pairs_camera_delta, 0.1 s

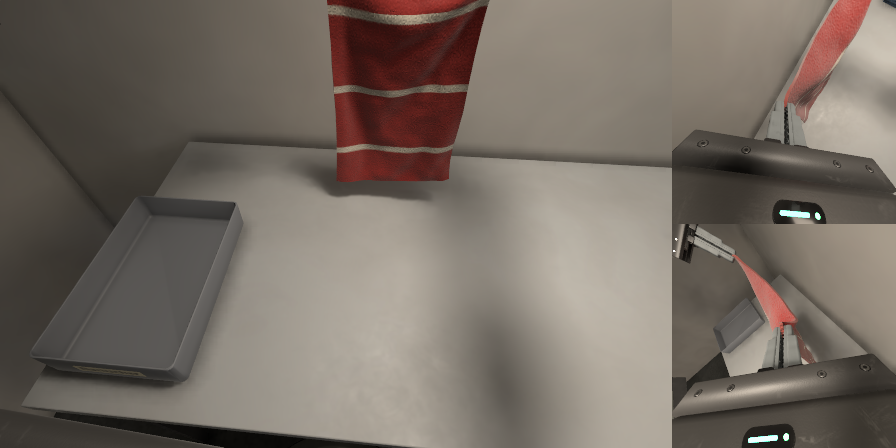R 229 -390 473, -74 16 65, 50 -51 70, 3. L -21 -416 492, 52 19 83, 24 90 -36, 3. Base. Head 8 50. Camera 622, 0 -64 -77

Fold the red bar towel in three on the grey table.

R: position x=+0 y=+6 z=+5 rotation rx=+0.1 ry=+0.0 rz=-0.1 grip=-3 | L: position x=-1 y=+3 z=+2 grip=+3 | base forward=+0 left=+0 turn_left=+0.0 | head pan=+0.1 tilt=+0.0
